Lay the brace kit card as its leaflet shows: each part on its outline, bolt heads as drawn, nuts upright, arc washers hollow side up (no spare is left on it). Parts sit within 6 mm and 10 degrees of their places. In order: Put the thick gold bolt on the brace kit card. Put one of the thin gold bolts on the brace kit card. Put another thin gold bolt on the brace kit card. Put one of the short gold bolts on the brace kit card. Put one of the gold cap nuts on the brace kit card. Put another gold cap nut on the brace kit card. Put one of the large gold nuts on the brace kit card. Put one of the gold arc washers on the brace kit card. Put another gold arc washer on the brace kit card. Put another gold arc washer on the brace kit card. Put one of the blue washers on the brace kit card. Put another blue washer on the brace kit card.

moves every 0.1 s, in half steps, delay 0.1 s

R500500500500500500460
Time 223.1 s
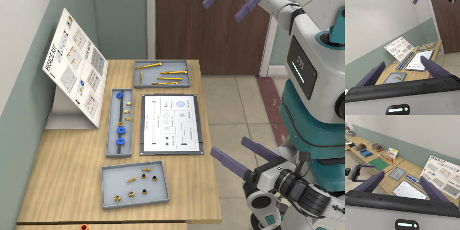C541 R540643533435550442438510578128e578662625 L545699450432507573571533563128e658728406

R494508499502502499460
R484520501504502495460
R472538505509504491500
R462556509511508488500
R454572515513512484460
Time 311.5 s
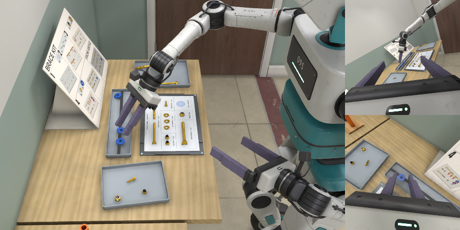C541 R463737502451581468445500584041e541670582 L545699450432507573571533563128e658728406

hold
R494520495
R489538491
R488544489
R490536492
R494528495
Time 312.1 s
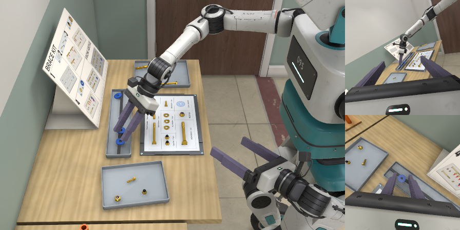C541 R461744500451581468445500584041e541673579 L545700450432507573571533563128e658728406

R495516496
hold
R500502500
hold
hold
R500500500500500500460
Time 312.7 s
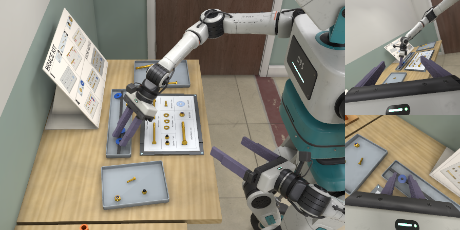C541 R460748500451581468445500584041e540676577 L545699450432507573571533563128e658728406

hold
hold
hold
R500498500
R500490500
R500480500
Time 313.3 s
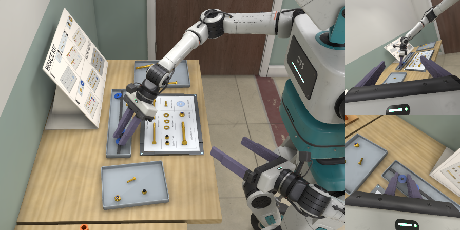C541 R460748500451581468445500584030e540676577 L545699450432507573571533563128e658728406

R500470500
R500462500
R500462500
R500472500
R500486500
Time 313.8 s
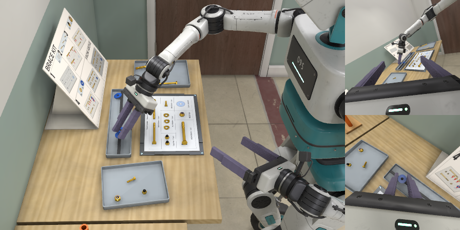C541 R460740500451581468445500584030e540672578 L545699450432507573571533563128e658728406

hold
hold
R511498512500502500500
R523496526500504500500
R538494540500506500500
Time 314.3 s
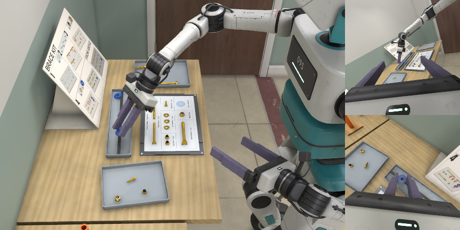C541 R461738500451581468446500584030e541671580 L545700449432507573571533563128e658728406

R549494553500508500500
R561492567500508500500e534482576
R569494574500510497500 Le500500500
R573496576500512497500
R574496578500512497500
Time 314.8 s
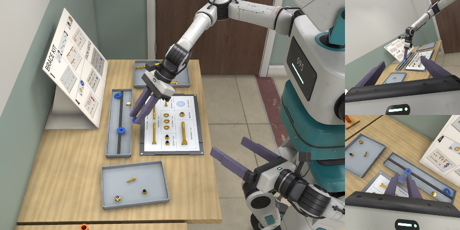C541 R476736516448581472452500588030e549667598 L545699450432507573571533563128e658728405

R575502579500510497500
R572502579502510499500
R572506579500512500500
R572512579499512498500
R571520577500512497500
